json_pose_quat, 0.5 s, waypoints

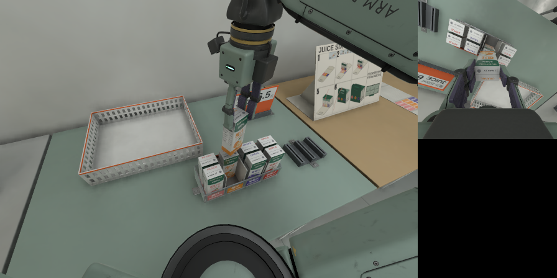R 527 33 1084, 0 0 -100, -85 52 0, 47. Base. Head 15 48. Camera 233 20 1323, 65 17 -74, 26 -97 0
{"arm": {"position": [0.527, 0.033, 1.084], "rotation": [0.001, -0.490, 0.872, 0.000], "gripper": 0.047}, "base": [0.000, 0.000, 0.000], "head": [0.260, 0.836]}

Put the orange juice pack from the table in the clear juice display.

{"arm": {"position": [0.491, 0.015, 1.075], "rotation": [-0.001, -0.311, 0.951, 0.000], "gripper": 0.044}, "head": [0.260, 0.834]}
